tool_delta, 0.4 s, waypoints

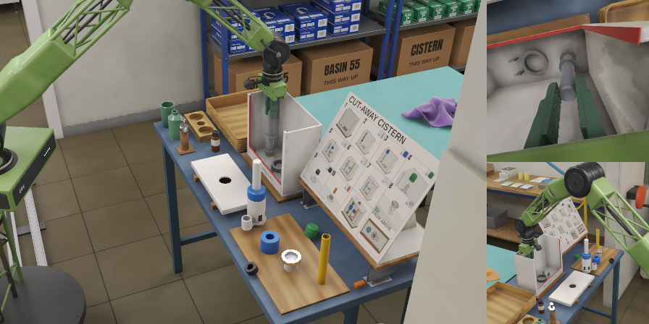R 92 951 1694, 0 100 0, -45 0 89, 21. Base. Camera 1908, 0 56 83, 100 0 0

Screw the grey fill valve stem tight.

R500500500500500501510 B500500500
